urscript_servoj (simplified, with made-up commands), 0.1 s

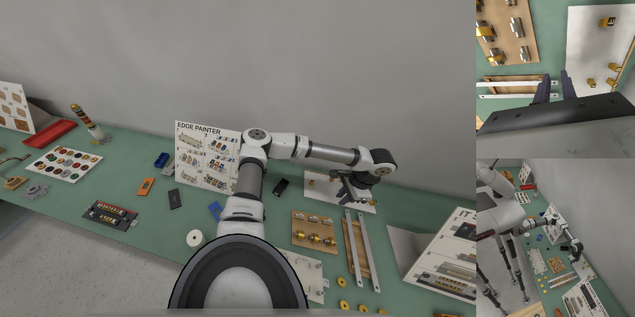R joints 3 85 93 101 95 88 -9, 542 -408 98, -1 1 -100, 100 -8 -1, 21. Torso joints 668. Base. Head 0 49. Camera 248 0 676, 66 0 -75, 0 -100 0
servoj([0.0467, 1.4881, 1.6213, 1.7628, 1.6504, 1.5410, -0.1618])
rq_move(206)
set_torso([0.668])
set_base([0.000, 0.000, 0.0000])
set_head([0.0003, 0.8516])

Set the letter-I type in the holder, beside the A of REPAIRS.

servoj([0.2122, 1.4913, 1.6103, 1.5423, 1.6503, 1.5240, -0.1130])
set_base([0.000, 0.000, -0.0001])
set_head([-0.0012, 0.8513])
